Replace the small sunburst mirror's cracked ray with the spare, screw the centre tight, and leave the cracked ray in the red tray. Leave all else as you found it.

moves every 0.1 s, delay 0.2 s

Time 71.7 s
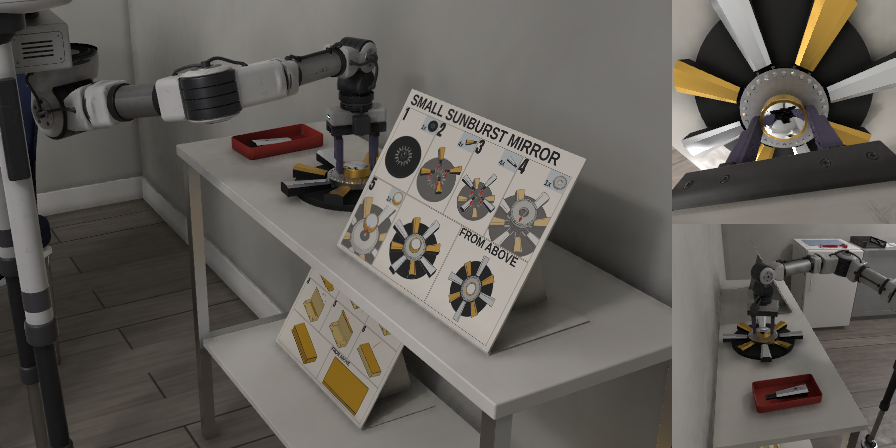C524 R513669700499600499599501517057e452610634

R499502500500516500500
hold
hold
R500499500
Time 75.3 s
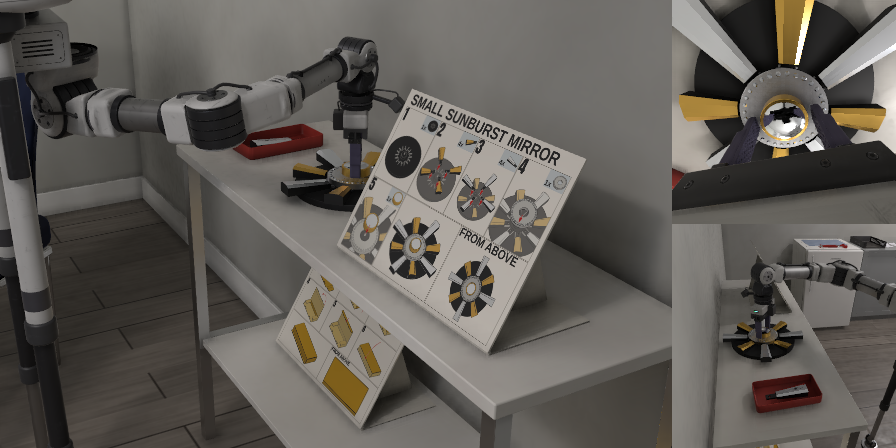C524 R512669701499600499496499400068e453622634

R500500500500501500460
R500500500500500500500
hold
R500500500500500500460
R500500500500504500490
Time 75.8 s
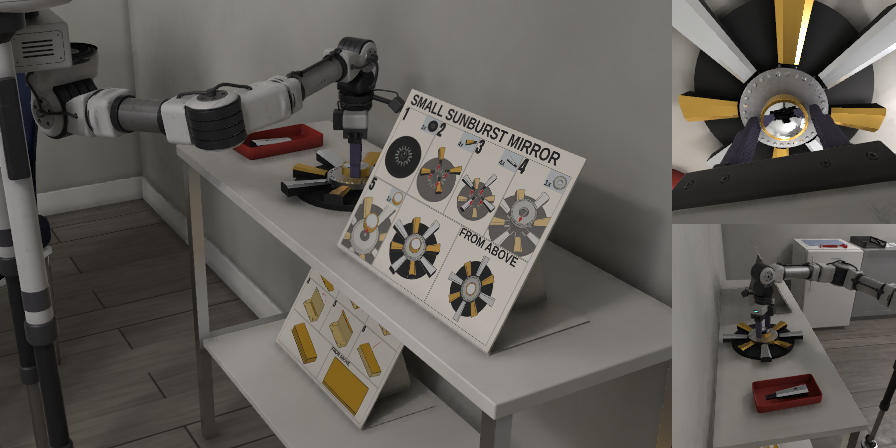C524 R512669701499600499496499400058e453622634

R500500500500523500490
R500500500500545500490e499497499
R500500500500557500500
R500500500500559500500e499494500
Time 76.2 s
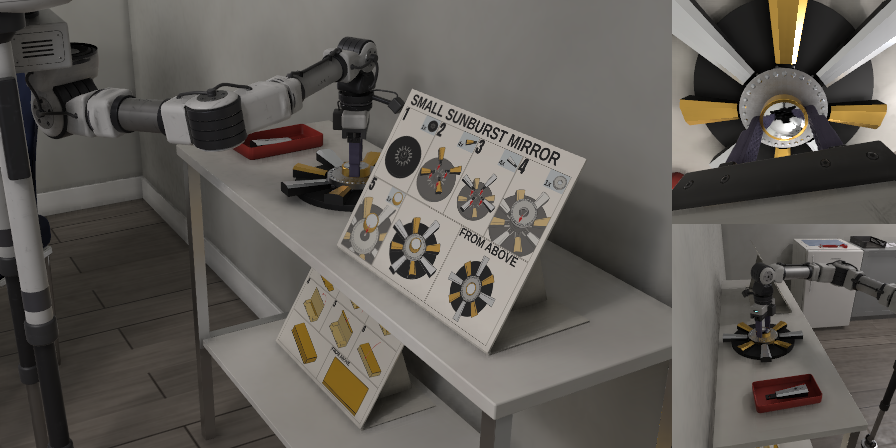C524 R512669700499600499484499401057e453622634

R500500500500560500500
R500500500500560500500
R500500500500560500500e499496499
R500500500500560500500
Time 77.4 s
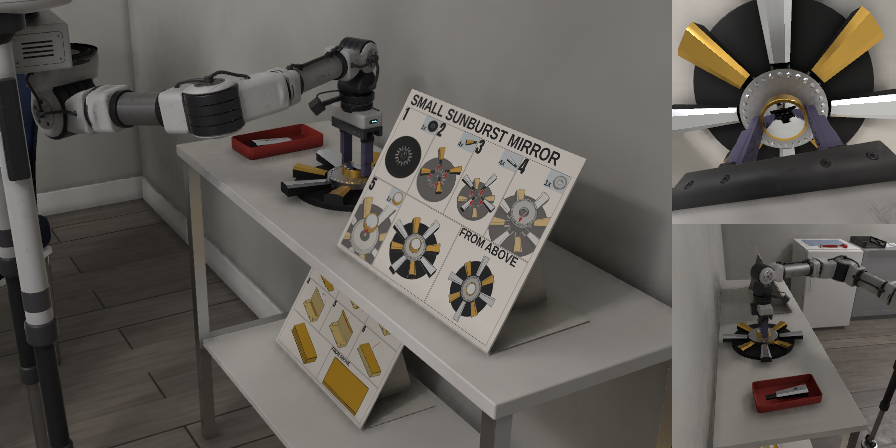C524 R513669701499600500453500588057e453616634

R499500500500560500500e499491501
R499500500500560500500
R499500500500560500500e499492501
R499500500500560500500
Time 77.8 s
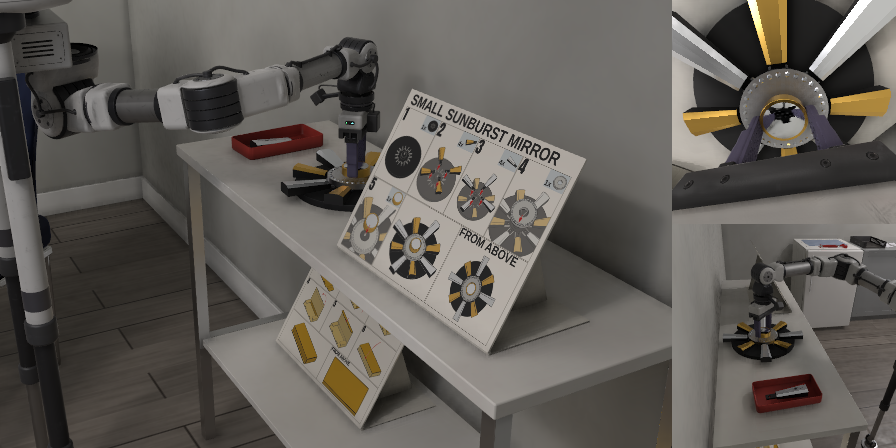C524 R513670700499600500534500594057e452614634

R499500500500560500500e498489501
R499500500500556500500
R499500500500536500500
R499500500500515500500
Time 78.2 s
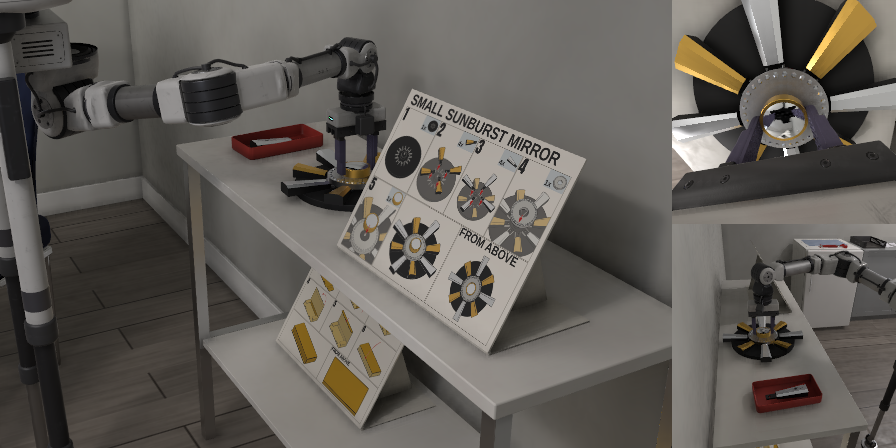C524 R513670700499600499593501537057e452611634

hold
hold
R499500501500499500511
hold
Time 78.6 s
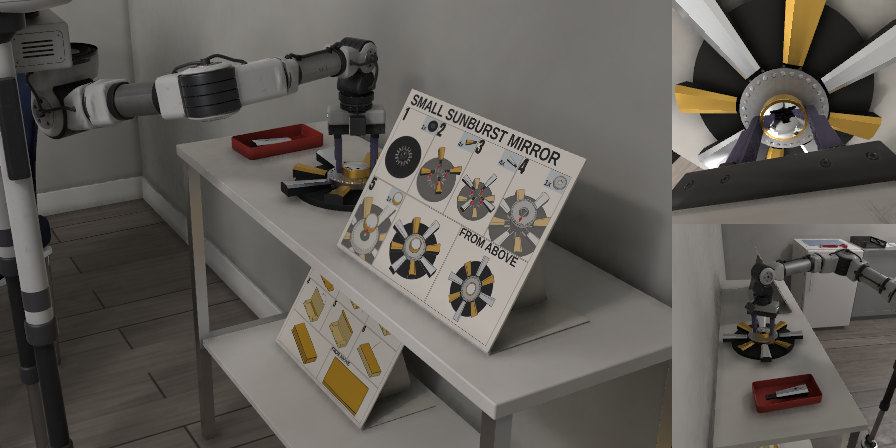C524 R513670700499600499600501506057e452609634

hold
hold
R500500500500496500500
R500500500500477500500
R500500500500455500500e501506499
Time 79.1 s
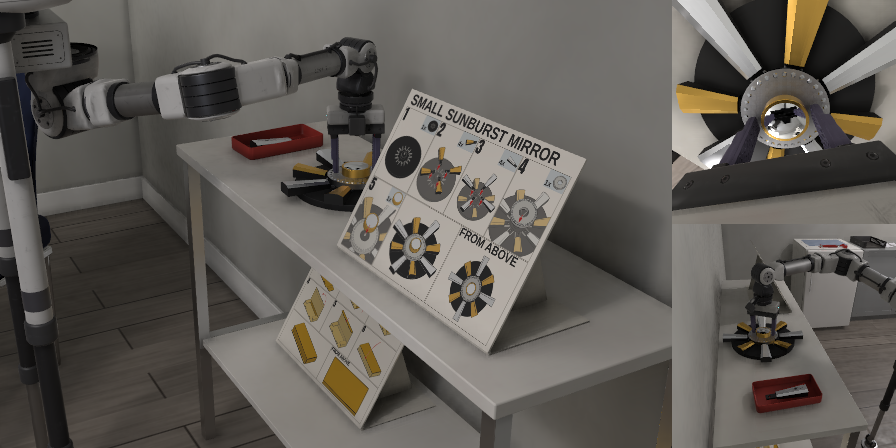C524 R512670700499600499600501506068e452609634

R501500500500443500500
R501500499500441500500e501507499
R500500500500440500500
R500500500500440500500e501505500
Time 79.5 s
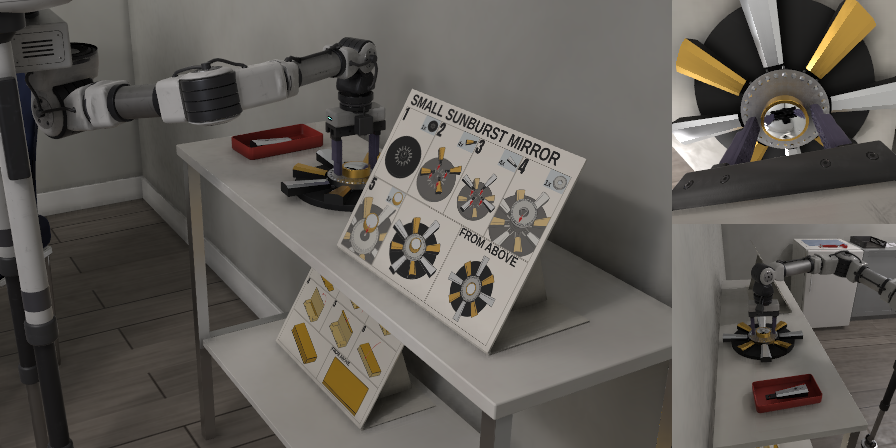C524 R512670700499600499584501554068e452612634

R500500500499440500500
R500500500499440500500e502506501
R500500500500440500500
R500500500500440500500e501505500
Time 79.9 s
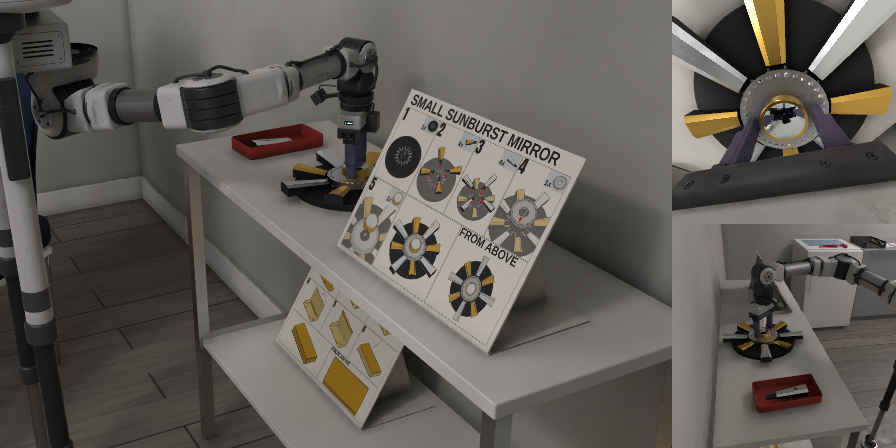C524 R513670700499600499516501599068e452614634

R500500500500441500500
R500500500500441500500e501502501
R501500500500440500500
R501500500499440500500
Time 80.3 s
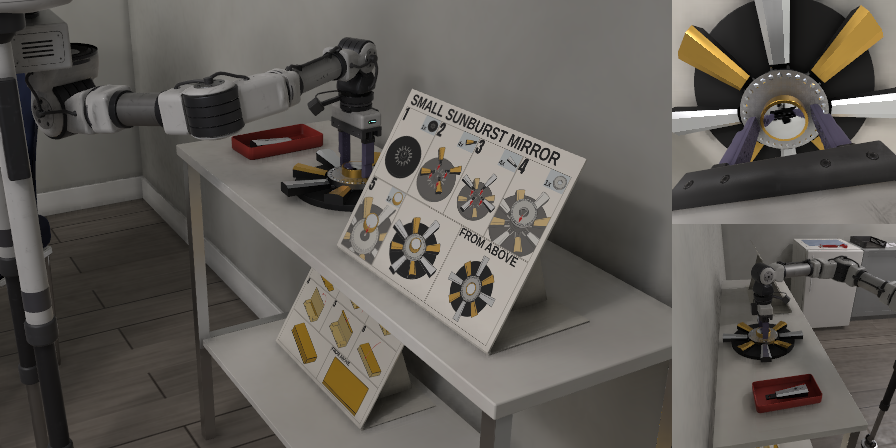C524 R512669700499600500437500578068e453617633

R500500501499440500500e502504502
R500501500499440500500
R500500500500440500500e500504499
R500500500500441500500
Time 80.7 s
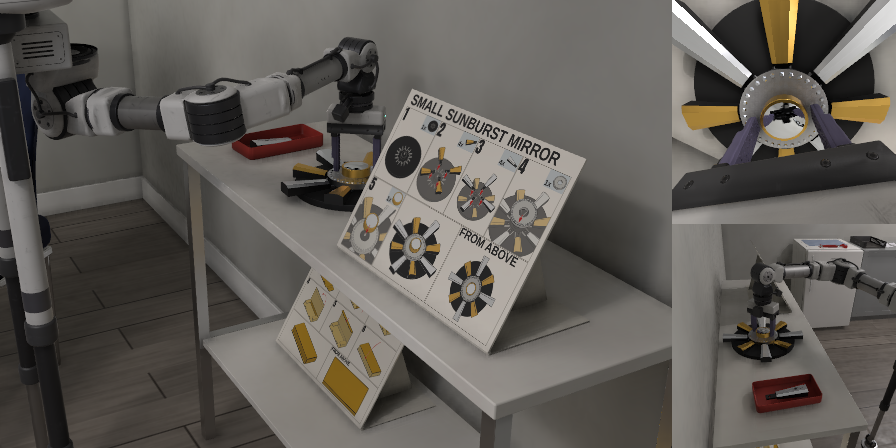C524 R513670701499600499400499505068e453619634

R500500500500441500500e500501500
R500501500500440500500
R500500500500440500500e500501500
R500499500500444500500
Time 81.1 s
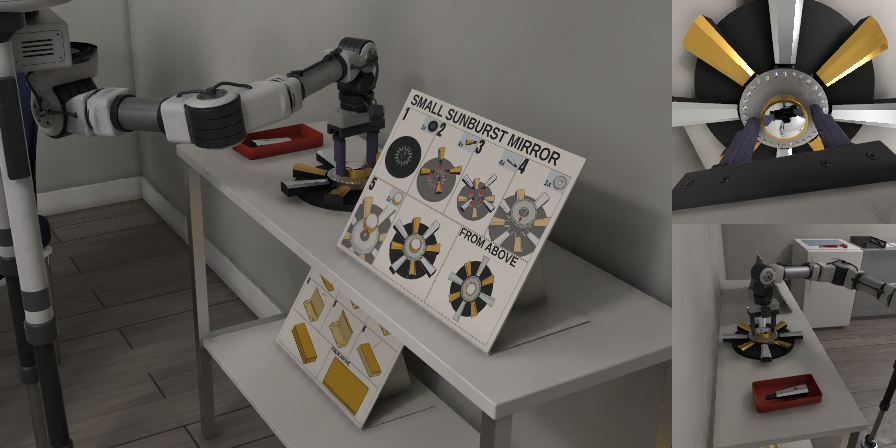C524 R513670701499600500429499430068e453621634

R500500500500464500500
R500501500500485500500
R500500500
R499499500500500500460
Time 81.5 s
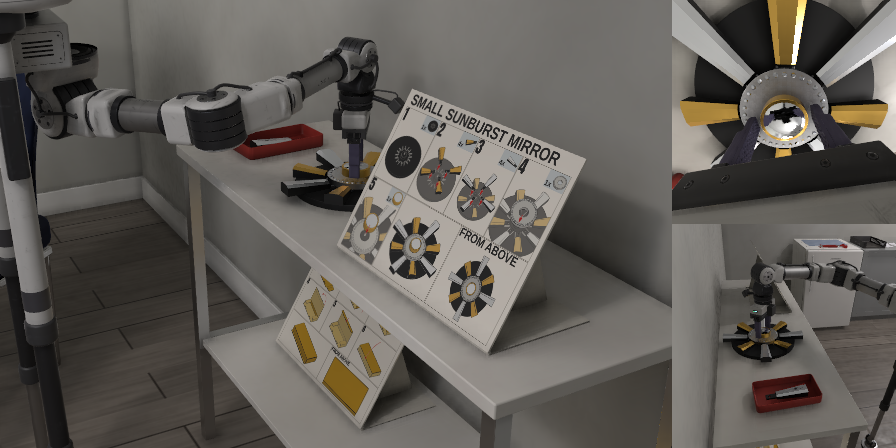C524 R513670701499600500493500400068e454622634

R500500500500500500460
R500500500500500500460
hold
hold
hold
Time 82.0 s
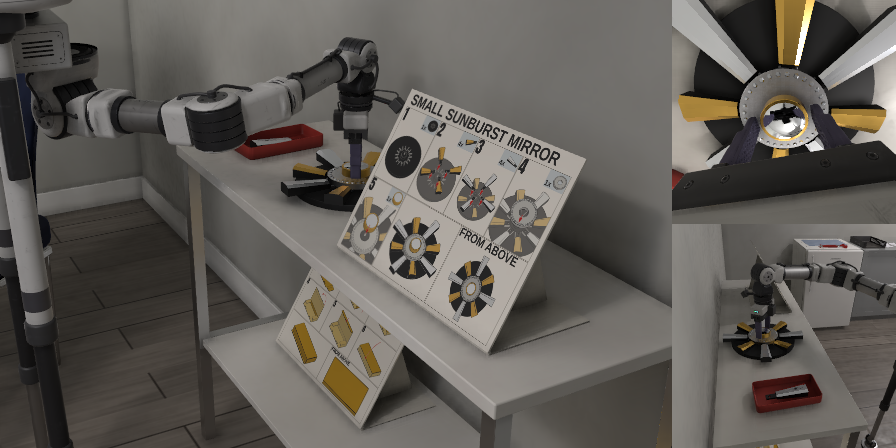C524 R513670701499600500496499400068e454622634

R500500500500500500460
R500500501500500500490
R500500501500504500490
R500500501500523500490e499497499
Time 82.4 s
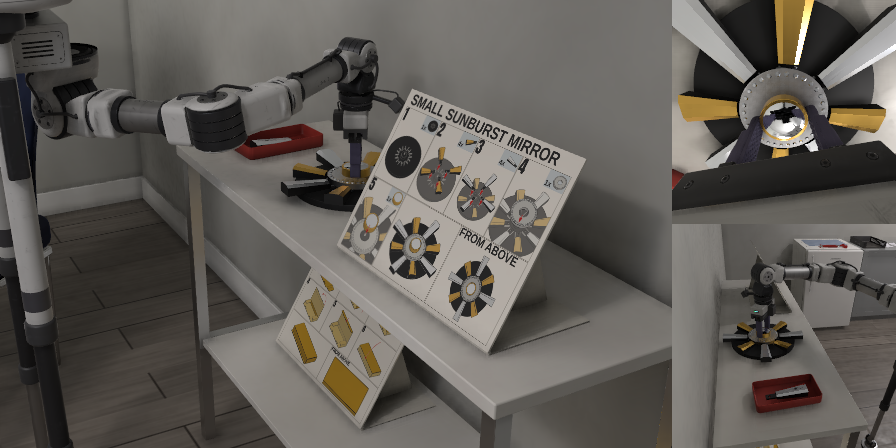C524 R513669700499600499496499400057e454622634

R500500500500545500500
R501500500500557500500e500495501
R501500500500560500500
R501500500500560500500e499495500
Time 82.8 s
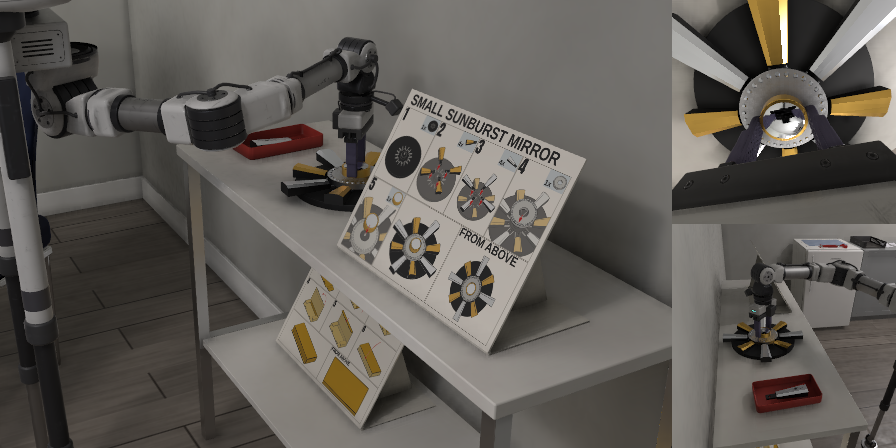C524 R513670701499600499466499406057e453622634

R501500500500560500500
R501500500500560500500e499496499
R501500500500560500500
R500500500500560500500e499493500
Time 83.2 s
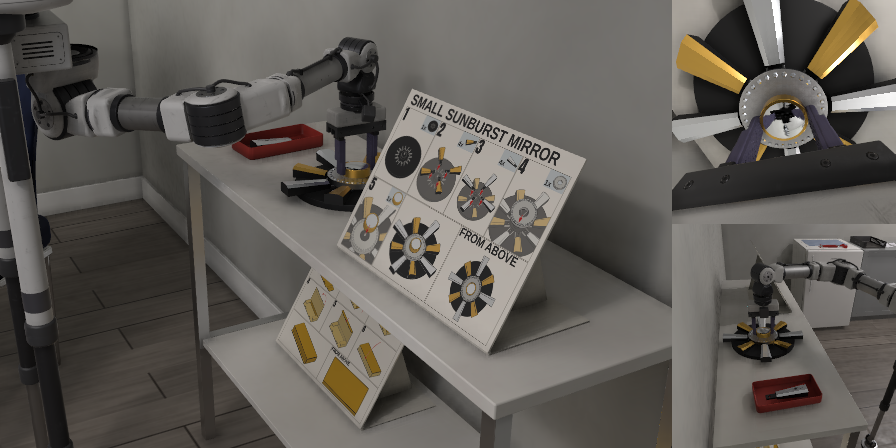C524 R513670701499600500407499462057e453620634

R500500500500560500500
R500500500500560500500e499494500
R500500500500560500500
R500500500500560500500e499493500
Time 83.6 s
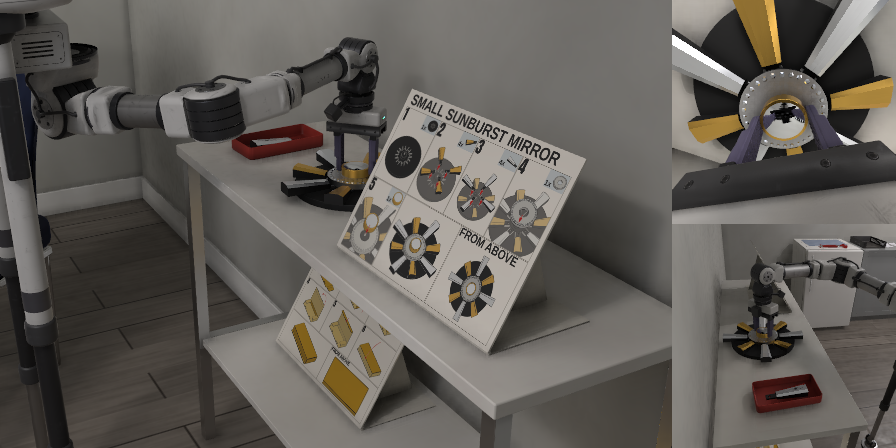C524 R513670701499600500410499544057e453618634

R500500500500559500500
R500500500500559500500e499493500
R500500500500560500500
R500500500500560500500e499491501
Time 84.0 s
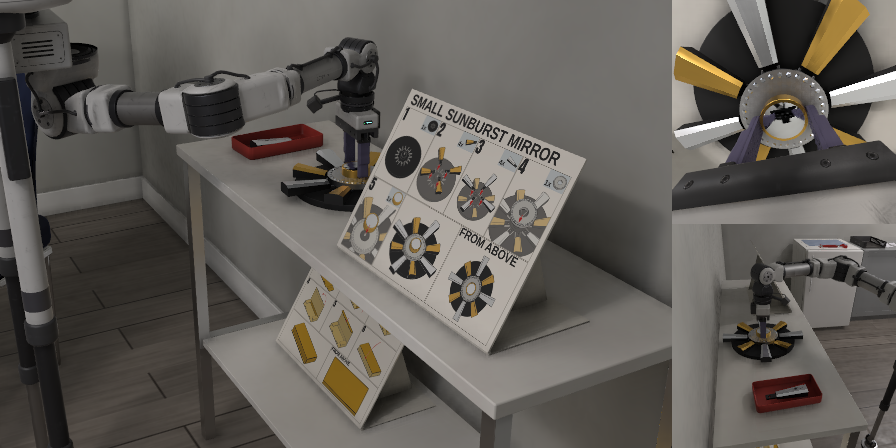C524 R513670700499600500472500596057e453616634

R499500500500560500500
R499500500500560500500e499492501
R499500500500560500500
R499500500500560500500e499492501
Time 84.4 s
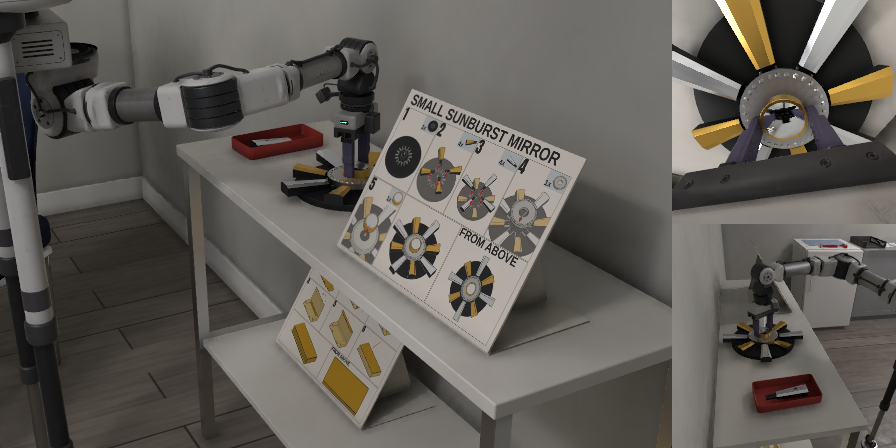C524 R513670700499600500553501585057e452613634

R499500500500556500500
R500500501500536500500
R500500500500515500500
Re499497500
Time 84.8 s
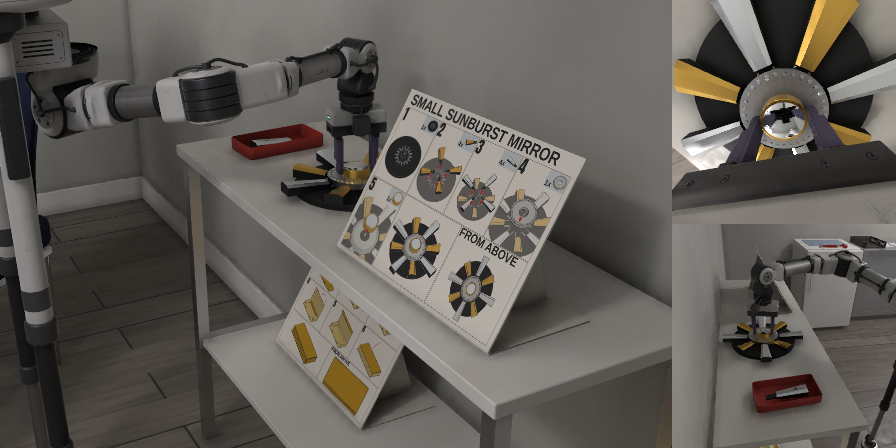C524 R513670700499600500598501519057e452611634

hold
hold
hold
R500500501500500500511
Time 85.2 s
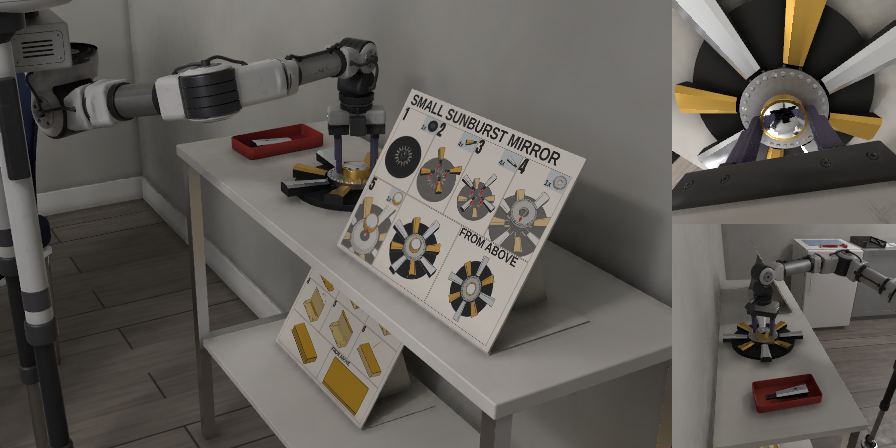C524 R513670700499600500600501506057e452610634

hold
hold
hold
hold
hold
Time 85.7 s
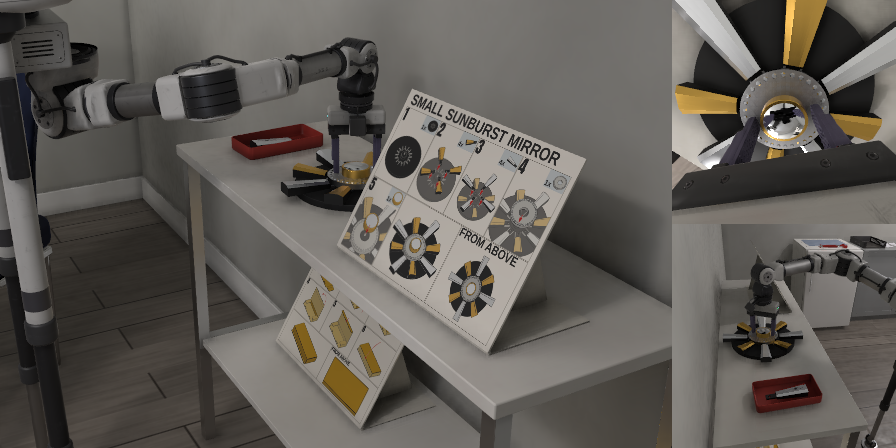C524 R513670701499600500600501506068e452610634

R500500499500487500500
R500500499500465500500e500503499
R500500500500448500500
R500500500500441500500
R500501500500440500500e501507499
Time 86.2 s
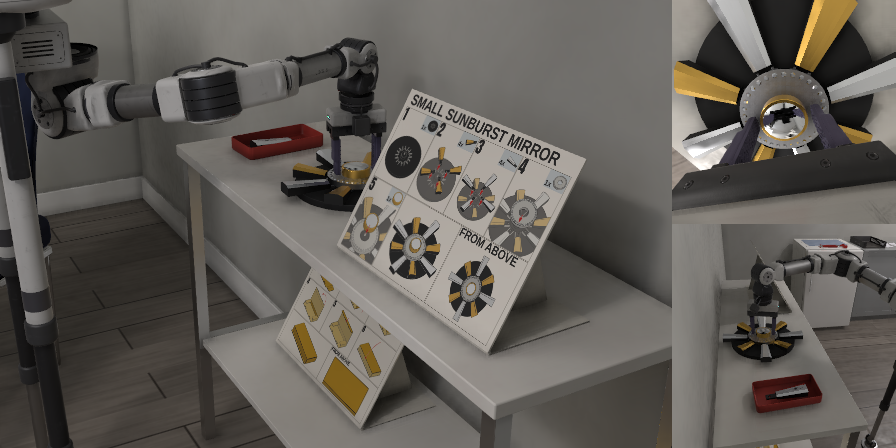C524 R513670700499600500593501536068e452611634

R500501500500440500500
R500500499499440500500
R500500500499440500500e501506500
R500500500500441500500
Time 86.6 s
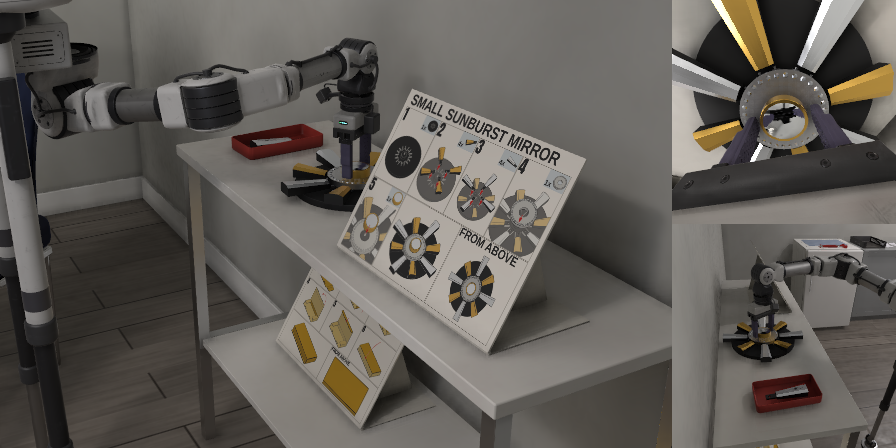C524 R513670700499600500536500593068e452614634

R500500500500441500500e501505500
R500500500500440500500
R500500500500440500500e501505500
R500500500500440500500
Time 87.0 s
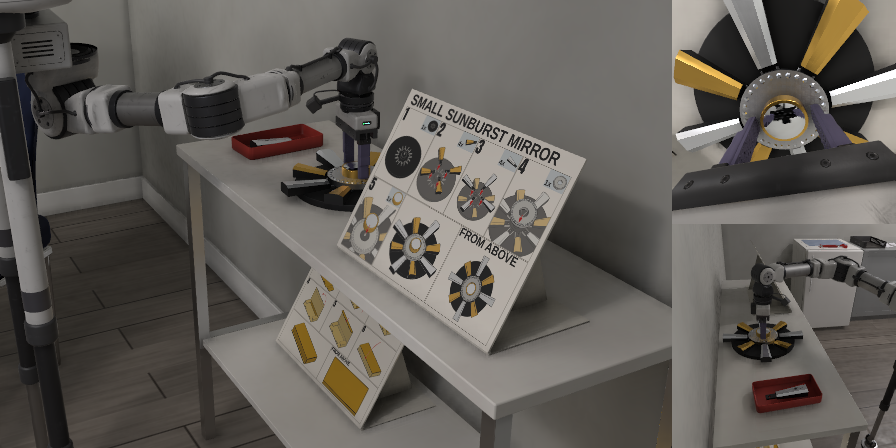C524 R513670700499600500455500589068e453617633

R501500500500440500500e501503501
R501500500499440500500
R500500500499441500500e501503501
R500500500500441500500
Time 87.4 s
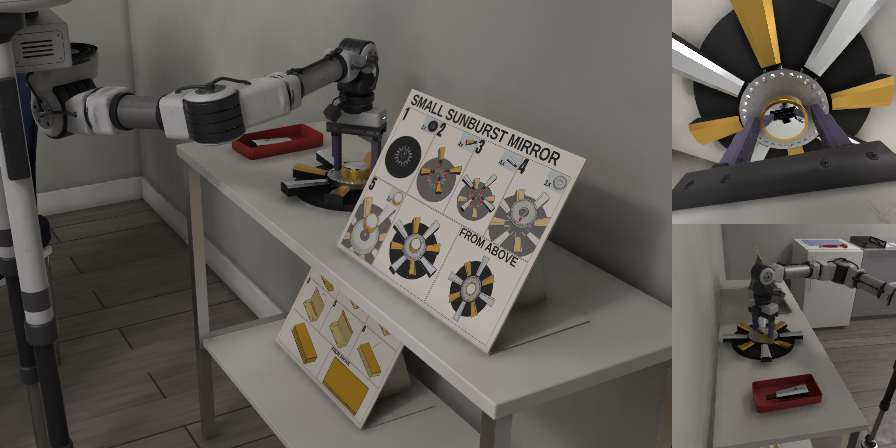C524 R513670700499600500403499526068e453619633

R500500500500440500500e500504499
R500500500500440500500
R500500500500440500500e500501500
R499501501500440500500
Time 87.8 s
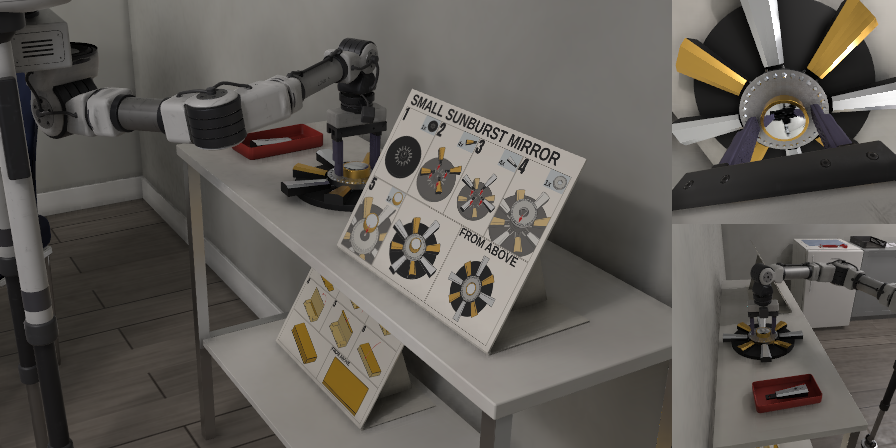C524 R513670700499600499416499446068e453621634

R500500500500440500500e500502500
R500499500500453500500
R500500500500475500500
hold
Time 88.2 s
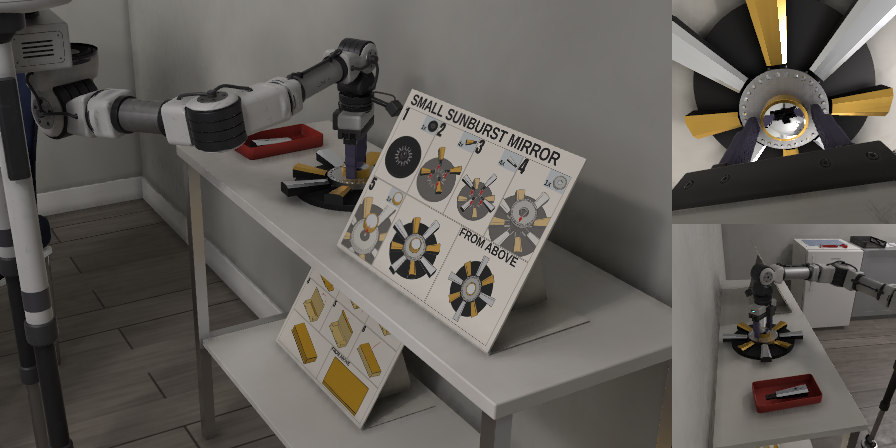C524 R513670700499600500483499401068e454622634

hold
R500500500500501500460
R500500500500501500460
R500500500500500500460
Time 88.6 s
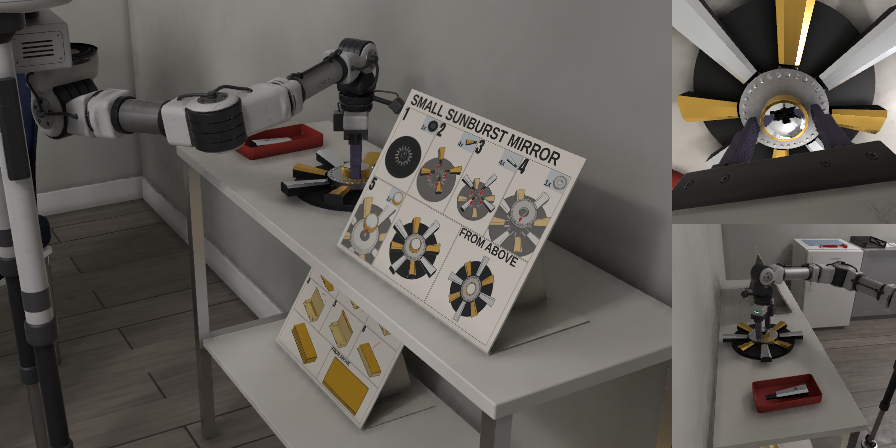C524 R513670701499600500496499400068e454623634

hold
R500500500500500500460
R500500500500500500490
R500500500500513500490
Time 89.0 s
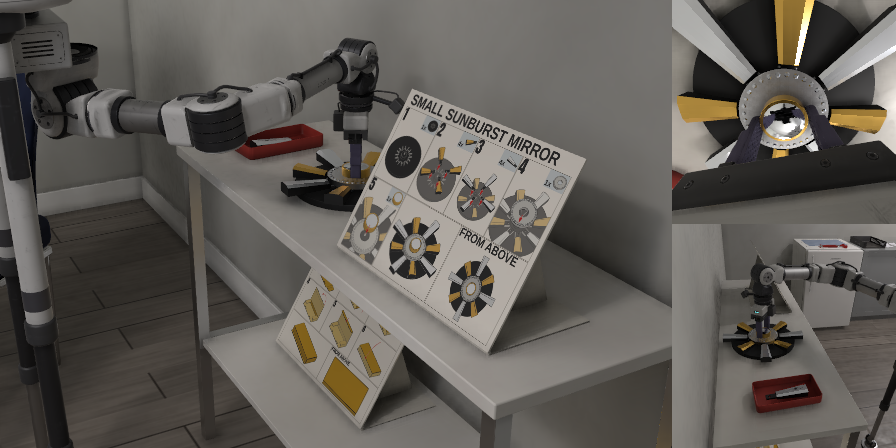C524 R513670700499600499496499400057e454623634

R500500500500535500490e499496499
R500500500500552500500
R500500500500559500500e499494500
R501500500500560500500
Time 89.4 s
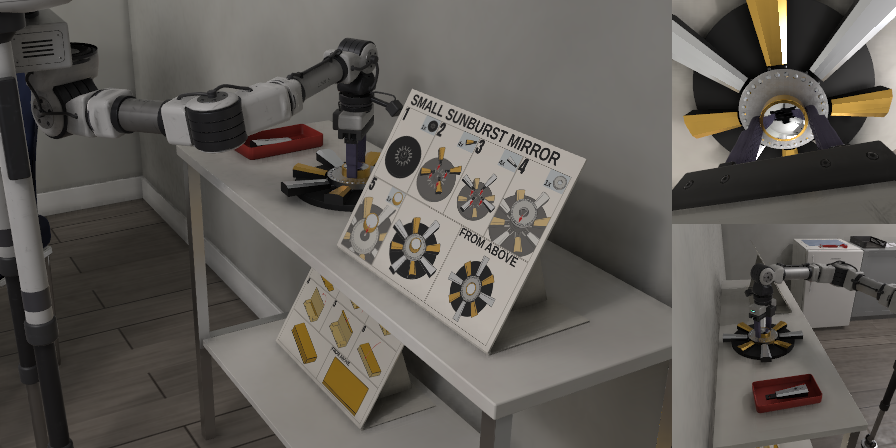C524 R513670700499600499466499406057e454622634

R501500500500560500500e499495500
R501500500500560500500
R501500500500560500500e499496499
R501500500500560500500
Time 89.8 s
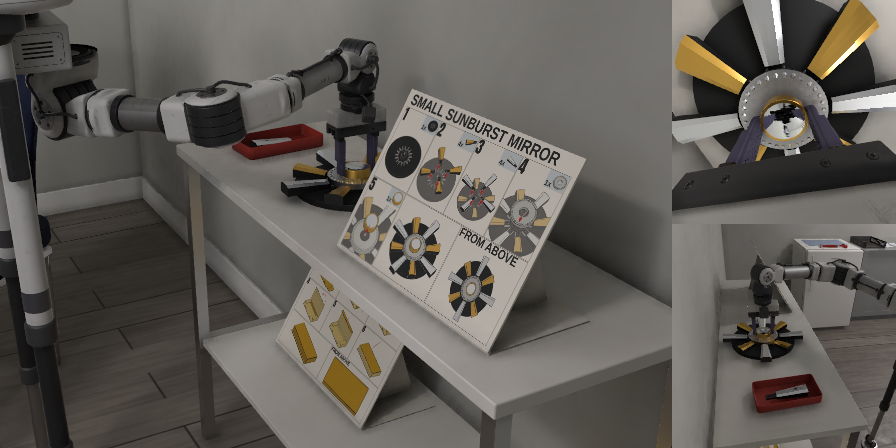C524 R513670700499600500407499462057e453621634

R501500500500559500500e499493500
R501500500500560500500
R501500500500560500500
R500500500500560500500e499496499
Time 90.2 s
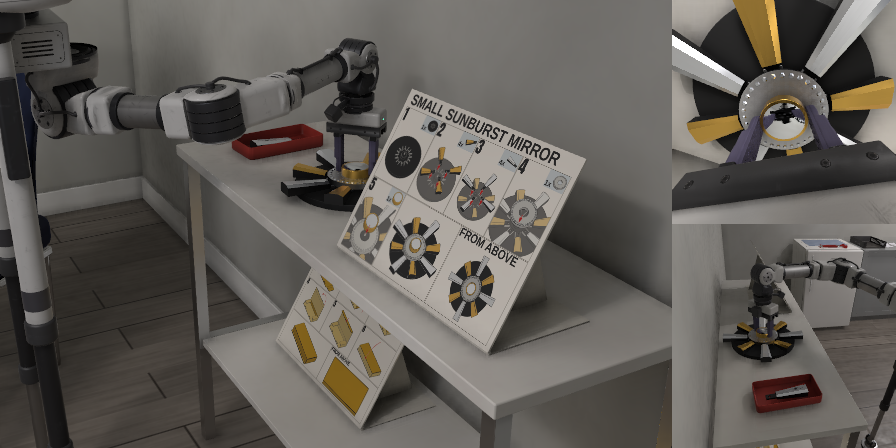C524 R513670700499600500410499543057e453619634

R500500500500560500500
R500500500500560500500e499493500
R500500500500560500500
R500500500500559500500e499491501
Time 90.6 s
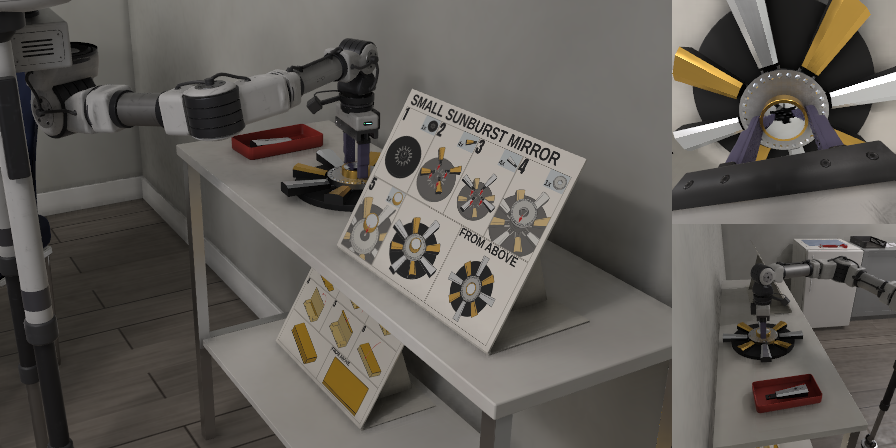C524 R513670700499600500472500596057e453617634

R500500500500559500500
R500500500500560500500e499491501
R500500500500560500500
R500500500500560500500e499492501
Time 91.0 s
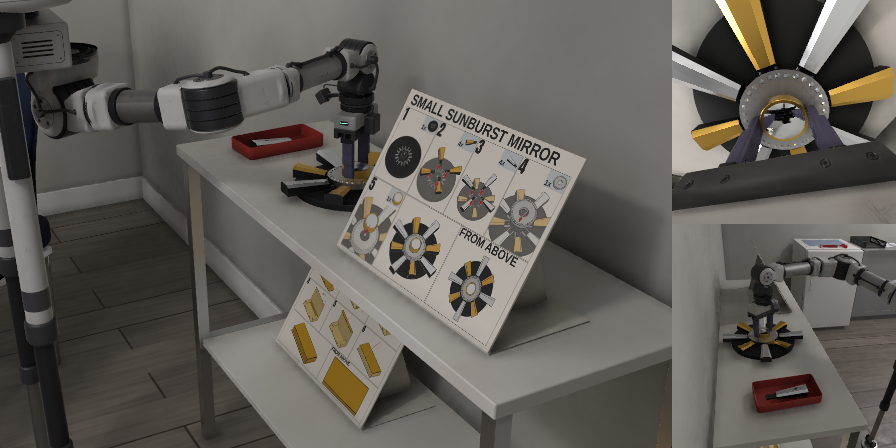C524 R513670700499600500552501585057e452614634

R500500500500560500500
R500500500500548500500e499493501
R500500500500526500500
hold
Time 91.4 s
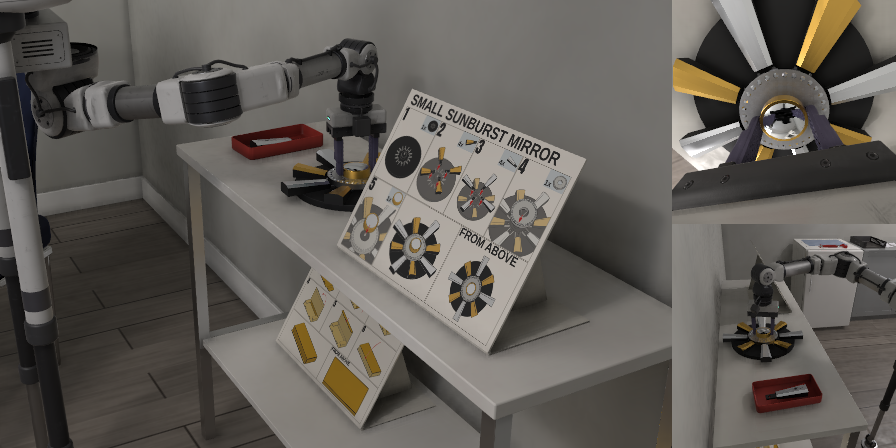C524 R513670701499600500598501520058e452612634

R500500500500503500500
hold
hold
R500500500500518500500
R500500500500532500500e499494501
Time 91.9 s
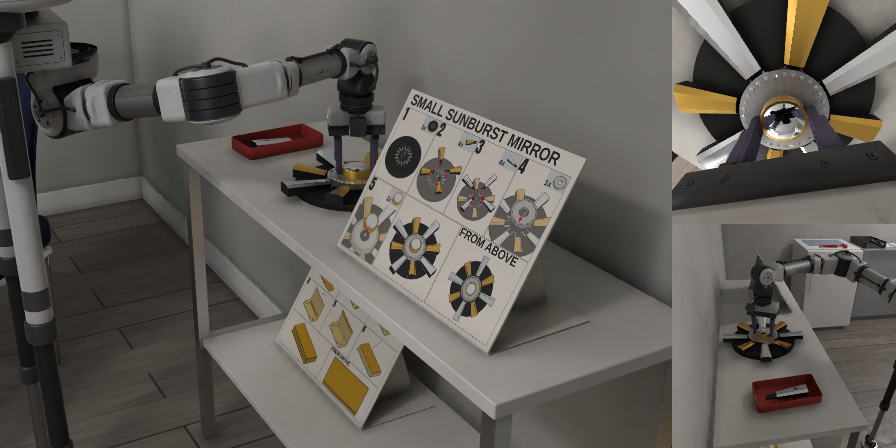C524 R513670701499600500600501507057e452611634

R500500499500527500500
hold
R500500499500504500500
hold
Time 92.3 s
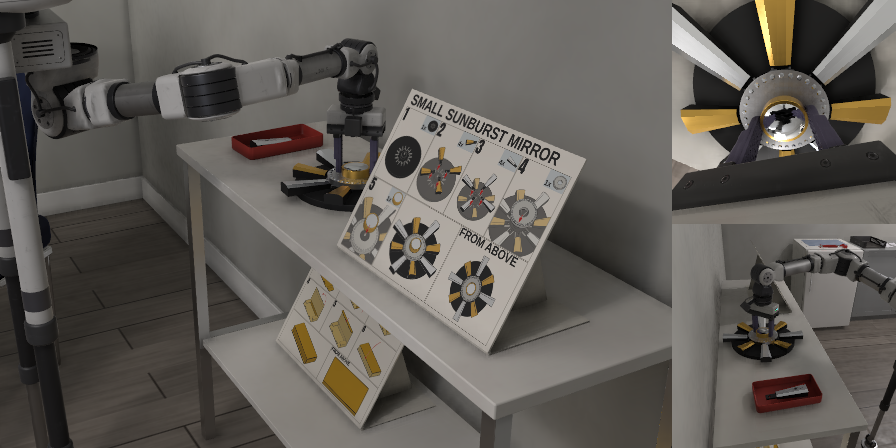C524 R513670701499600500598501480057e452609635

hold
R500500498499502500518
hold
hold
R500500499500502500500
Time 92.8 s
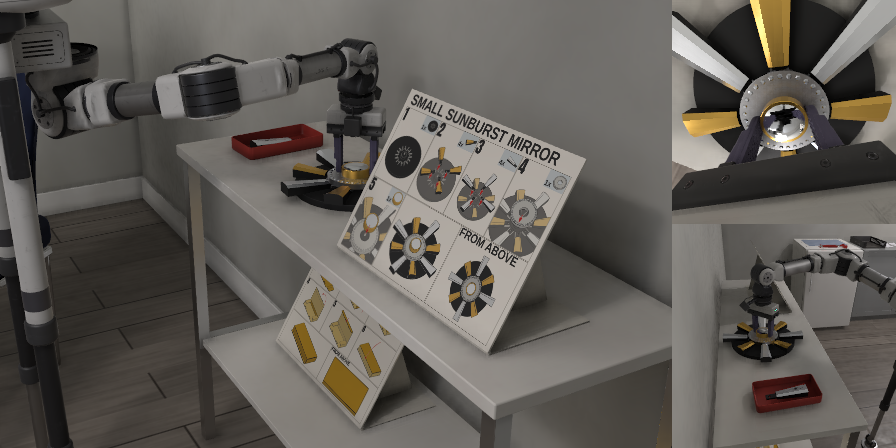C524 R513670701499600500598501478057e452609635

hold
hold
R499492500
R499478500
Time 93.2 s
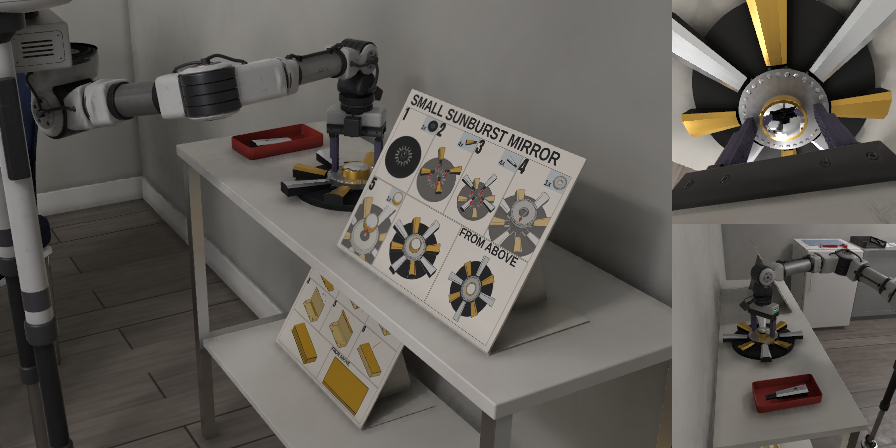C524 R513670700499600500597501476075e452609634

R497464500500498498500
R493456499499496495500e489475496
R486458498499493492535e483473490
R481465497499489490500
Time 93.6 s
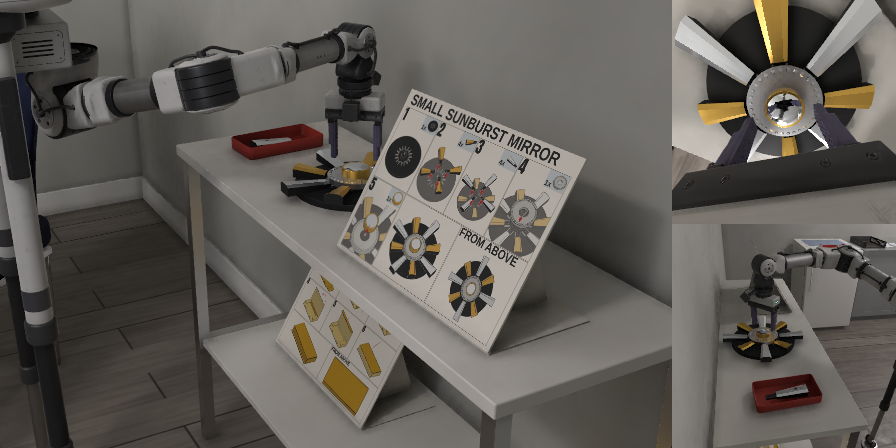C524 R512660700501600500598499478075e451606634

R478474497499487488500
R477480497498487488500e479498477
R476482497498487487500e481506477
R476483497498487487500
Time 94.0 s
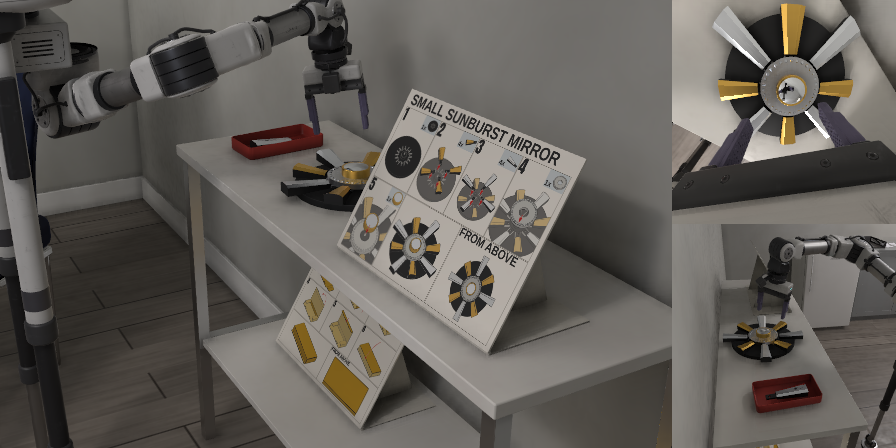C524 R504647699516599499598484493093e442597628

R477483497498487487500
R476483498498487488500
R477484498499488488500
R480485498499489489500
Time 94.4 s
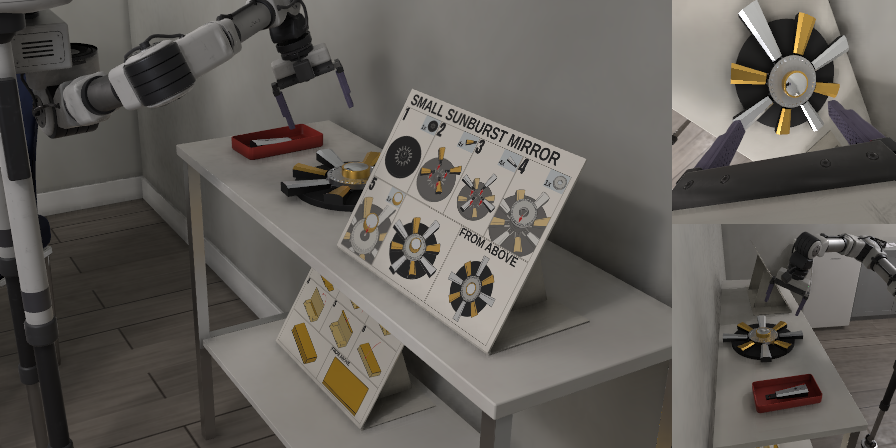C524 R495640698534594502593466511110e434598619

R485489499499492492500
hold
hold
hold
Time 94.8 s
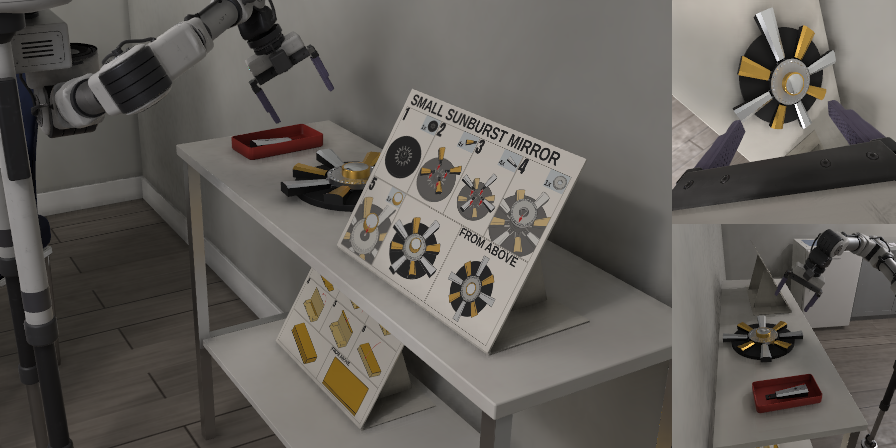C524 R487634697547588506585453524110e425598612

hold
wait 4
R500500500500499500500
hold
hold
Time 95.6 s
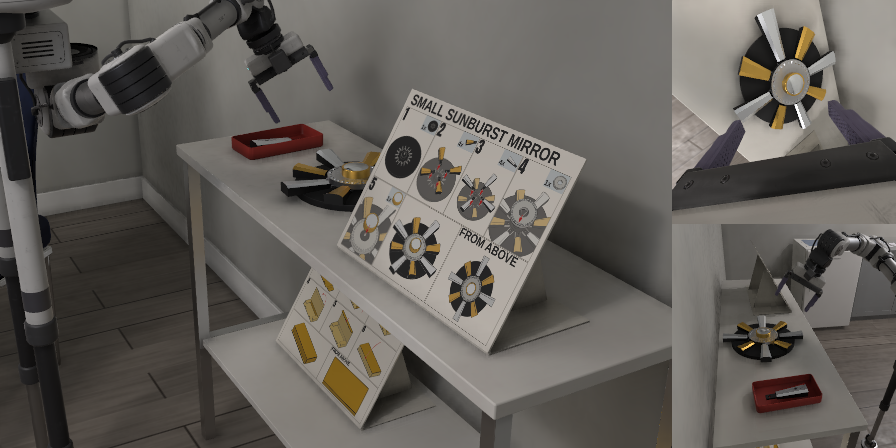C524 R487634697546588506585454524110e425598612

hold
hold
hold
hold
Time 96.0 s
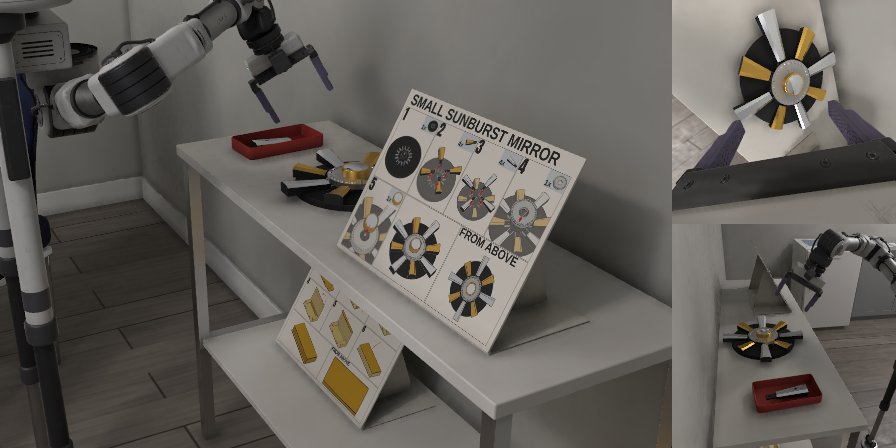C524 R487634697546588506585454524110e425599612

hold
hold
hold
hold
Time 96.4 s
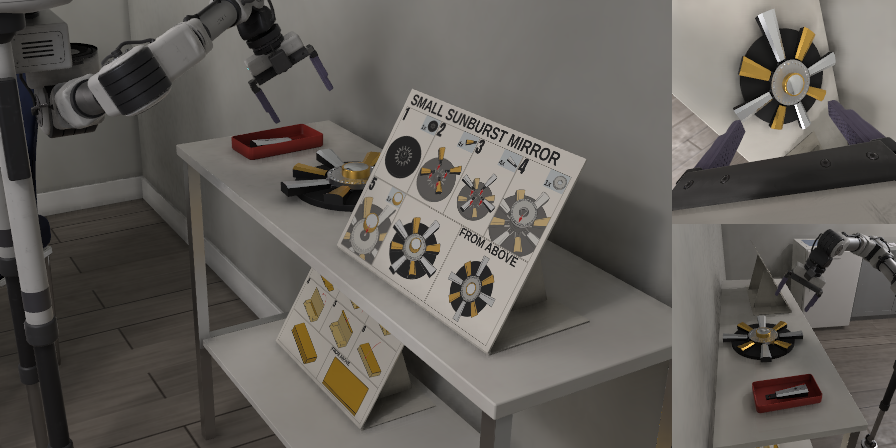C524 R487634697546588506585454524110e425599612

done
